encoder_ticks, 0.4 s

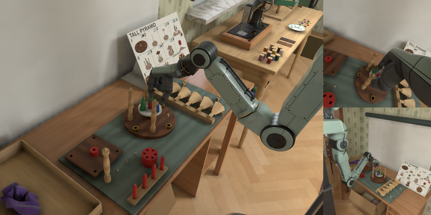R joints -13 3 125 -4 -88 20, 559 123 197, 6 17 -98, 99 -10 4, 18, tips 19 30 148, 20 82 150, 8 52 89, -13 48 79. Torso joints 703. Base. Camera 30 777 821, 48 -62 -62, -75 -66 8
1904,2082,3474,2004,1047,2281,18,19,30,148,20,82,150,8,52,89,-13,48,79,703,0,0,2048

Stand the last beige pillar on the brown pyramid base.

1756,2124,3482,1889,972,2413,18,20,30,148,20,82,149,8,53,89,-13,48,79,703,0,0,2048
